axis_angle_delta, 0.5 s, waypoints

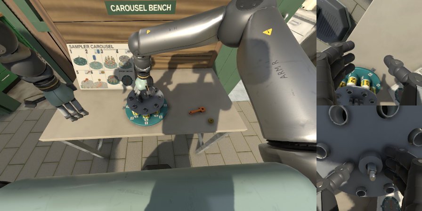R 541 48 111, 0 3 -100, -33 94 3, 56, tips 0 -37 145, 23 34 147, 0 37 147, -23 34 147. L 406 339 193, 0 0 -100, 84 55 0, 52, tips 0 36 145, 23 -34 147, 0 -34 146, -23 -34 146. Base. Camera 127 -2 587, 58 -3 -81, -6 -100 0

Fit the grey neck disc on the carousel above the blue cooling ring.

right position: -0.2 -0.4 4.1; rotation: 0.11 0.02 0.99 3.5; gripper: 3.8; thumb: 0.0 1.4 -0.3; index: 0.0 -0.8 -0.1; middle: 0.0 -0.8 -0.1; ring: 0.0 -0.8 -0.1
left position: 0.0 0.0 0.0; gripper: 5.2; thumb: 0.0 0.1 0.0; index: 0.0 0.0 0.0; middle: 0.0 -0.1 0.0
base: 0.0 0.0 0.0
